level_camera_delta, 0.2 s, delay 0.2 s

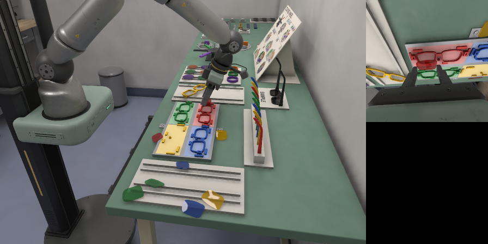R 68 464 937, -36 93 7, -17 1 -99, 49. Camera 522, -1 51 86, 100 3 0

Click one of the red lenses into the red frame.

R502513500500500500497
